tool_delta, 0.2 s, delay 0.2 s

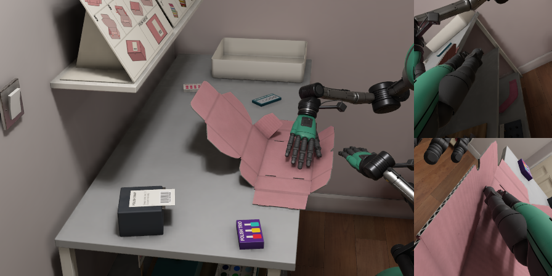R 286 926 1653, -16 98 -14, -17 -16 -97, 26, tips 54 105 74, 27 143 97, 4 148 108, -18 145 98, -40 121 88. L 442 931 1538, -2 93 36, 5 36 -93, 30, tips 55 -104 74, 27 -143 97, 4 -154 102, -18 -145 97, -40 -123 85. Base. Camera 1706, -1 45 89, 100 2 0

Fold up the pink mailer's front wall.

R489481488506505503502t502499501i500499500m501501499r500500500l499502497 L500500500500500500499t500500500i500500500r500499500l500500500 B500500500
